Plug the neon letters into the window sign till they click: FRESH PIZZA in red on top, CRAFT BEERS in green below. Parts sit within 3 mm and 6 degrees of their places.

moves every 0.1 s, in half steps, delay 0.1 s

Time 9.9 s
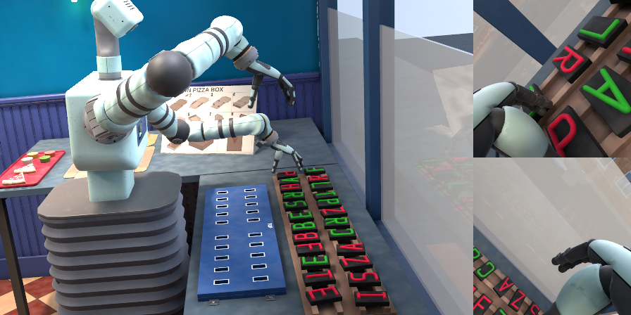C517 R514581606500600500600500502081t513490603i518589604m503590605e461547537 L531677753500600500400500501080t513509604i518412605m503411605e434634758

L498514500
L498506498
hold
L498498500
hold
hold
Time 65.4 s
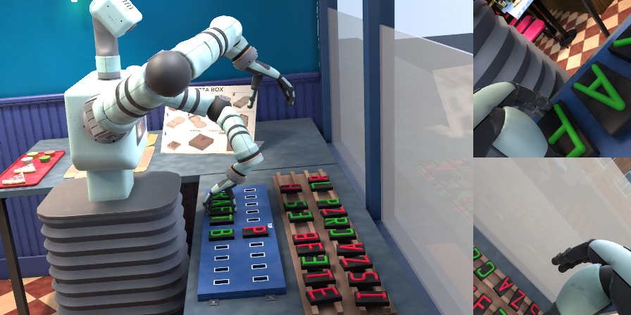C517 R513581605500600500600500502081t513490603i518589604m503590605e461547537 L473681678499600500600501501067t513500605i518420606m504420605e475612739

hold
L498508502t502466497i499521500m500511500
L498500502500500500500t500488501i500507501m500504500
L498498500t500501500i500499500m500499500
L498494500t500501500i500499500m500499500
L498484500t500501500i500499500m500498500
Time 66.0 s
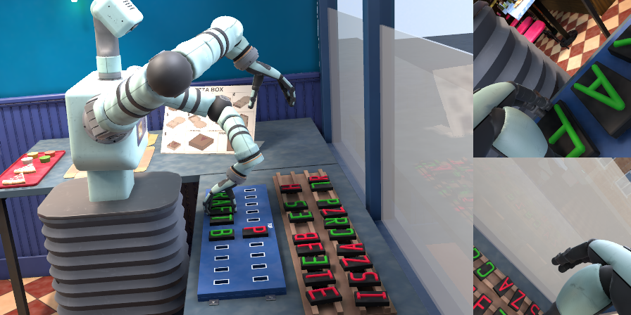C517 R514582605500600500600500502081t513490603i518589604m503590605e461547537 L473681678499600500600501501070t513502605i518419606m503419605e475612739

L500474502500498500500t500501500i500498500m500498500
L508464508500488500500t500504499i500496499m500494500
L522460516500474500500t500505499i500496499
L547468535500450500500i500497499
L569480551500428500500t500503500i500498500
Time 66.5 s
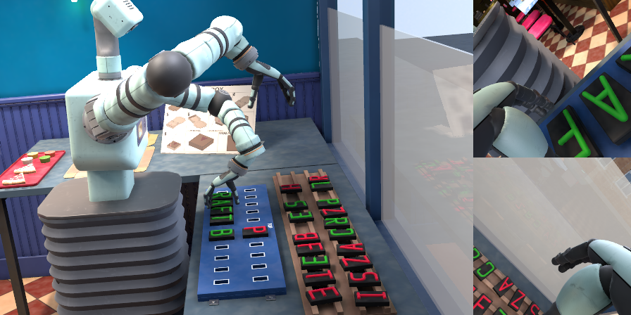C517 R513581605500600500600500502081t513490603i518589604m503590605e461547537 L474675679499600500600501508078t513505604i518415605m503414605e475607743

L579490557500416500500
L581496559500412500500i500499500
L581498559500412500500
L581498557502412498500
L581498557502412498500
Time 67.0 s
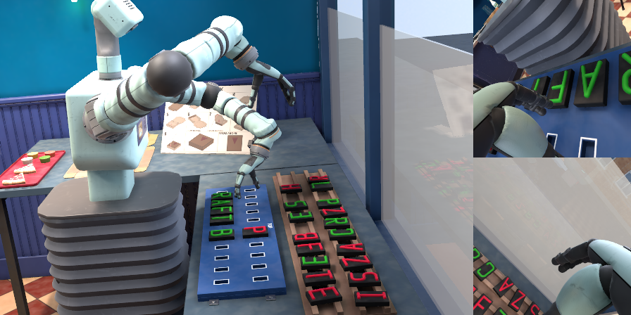C517 R514581606500600500600500502081t513490603i518589604m503590605e461547536 L497671694499600499563502577080t513509604i518412605m503412605e465603758

L583500557500412498500t500501500
L583500557500410498500e484488520
L583498557502410498500
L583498557502412498500
L581498557502412498500
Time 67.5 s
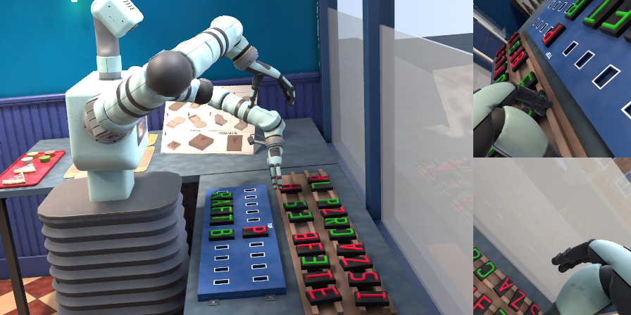C517 R514581606500600500600500502081t513490603i518589604m503590605e461547537 L520671710499600500484500599080t513510604i518412605m503412605e459600764

L581498555502412498500
L581498555500410498500
L581500555500410498500e538468477
L581502553502414498500
L573504547502422498500
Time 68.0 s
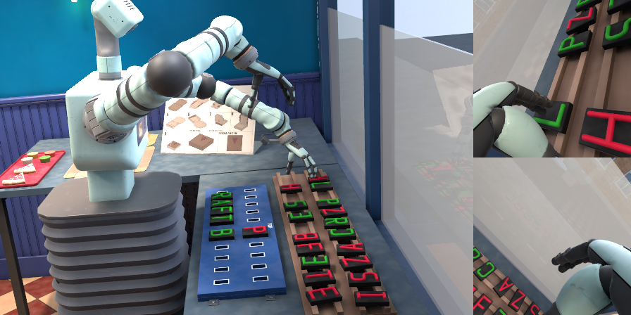C517 R513581606500600500600500502081t513490603i518589604m503590605e461547537 L543672727499600499416500554080t513510604i518412605m503412605e463594763

L561506539502434498500
L542506525502456498500
L520506512502478500500
L506502504504492500500
hold
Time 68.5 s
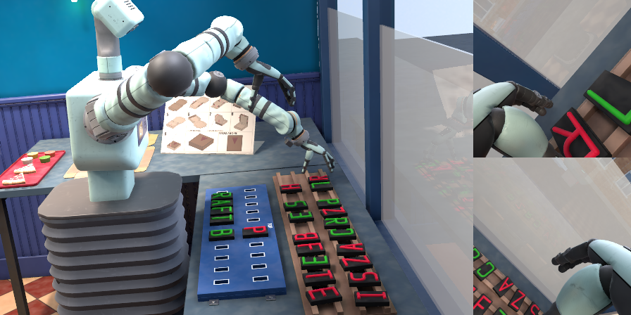C517 R514581606500600500600500502081t513490603i518589604m503590605e461547537 L557674736499600499400499506080t513510604i518412605m503412605e472593754

hold
hold
hold
hold
L496498496
hold
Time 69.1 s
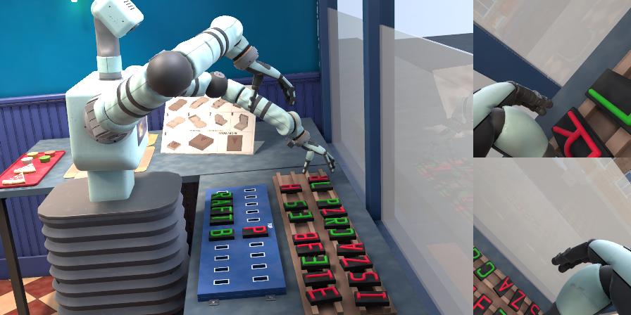C517 R514581606500600500600500502081t513490603i518589604m503590605e461547537 L557674736499600500400499505080t513510604i518412605m503412605e472594753

hold
L498496500
hold
hold
L498506498498498498500
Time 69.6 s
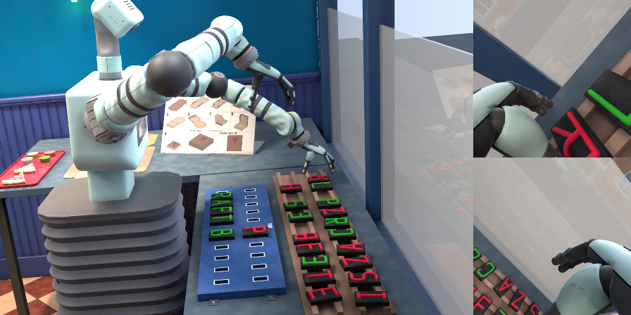C517 R514581606500600500600500502081t513490603i518589604m503590605e461547537 L557674736499600500400499505080t513510604i518412605m503412605e472594753

L498514498
L496518498
L496518498
L498512500
L498506498
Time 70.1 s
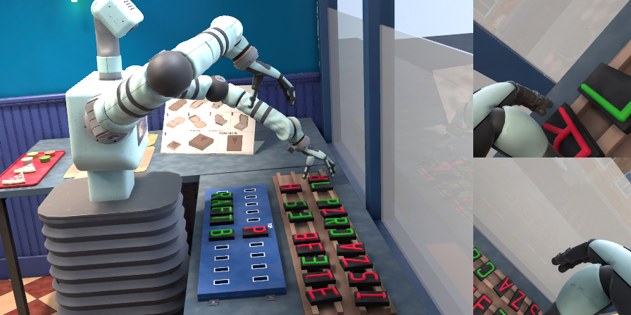C517 R514581606500600500600500502081t513490603i518589604m503590605e461547537 L557679736500600499400500504080t513510604i518412605m503412605e472597752

hold
hold
L496496500
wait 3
L496500498t500494501i500505501m500506500
L496504498t500488501i500511501m500511500
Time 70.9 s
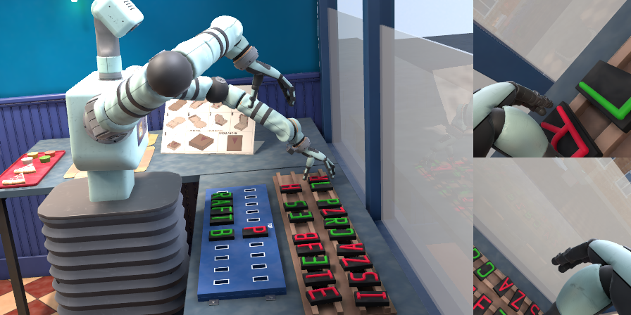C517 R514581606500600500600500502081t513490603i518589604m503590605e461547537 L557680736500600499400500504080t513509604i518412605m503412605e472598751

Lt500488501i500512500m500512500
Lt500493501i500509500m500505500
Lt500495502i500502501m500502500
L498494498t500477502i499512502m500507500
L498482498t501459499i499523500m500512499
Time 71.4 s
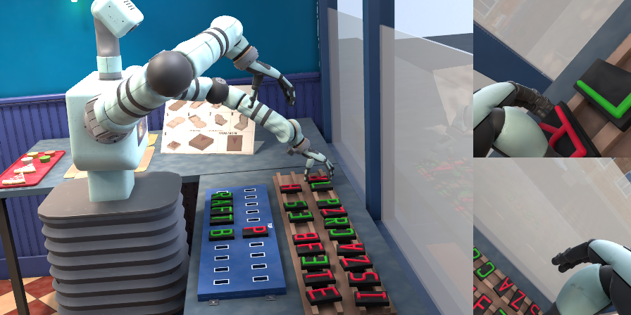C517 R514581606500600500600500502081t513490603i518589604m503590605e461547537 L557681736500600499400500504071t513504605i518420606m503420605e473598751

L496468498500502500500t502456497i499527499m500515499
L488456496500512500500t502457496i499528498m500516498
L480450492500526500500
L462460485500550500500t503458496
L444474479500572502500
